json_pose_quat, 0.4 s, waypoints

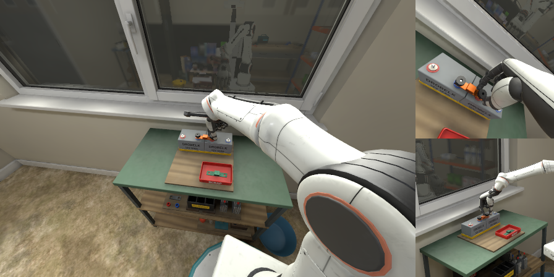R 539 400 141, -1 0 -100, 96 29 -1, 0, tips 4 52 176, 39 82 178, 9 62 104, -13 57 93, -30 57 83. Camera 16 192 644, 66 30 -69, 41 -91 0
{"arm": {"position": [0.539, 0.400, 0.141], "rotation": [0.002, -0.595, -0.804, 0.002], "gripper": 0.000, "thumb": [0.004, 0.052, 0.176], "index": [0.039, 0.082, 0.178], "middle": [0.009, 0.062, 0.104], "ring": [-0.013, 0.057, 0.093], "little": [-0.030, 0.057, 0.083]}}

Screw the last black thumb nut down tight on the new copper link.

{"arm": {"position": [0.538, 0.402, 0.140], "rotation": [0.002, -0.593, -0.805, 0.002], "thumb": [0.022, 0.062, 0.173], "index": [0.030, 0.072, 0.173], "ring": [-0.013, 0.057, 0.092], "little": [-0.029, 0.057, 0.083]}}
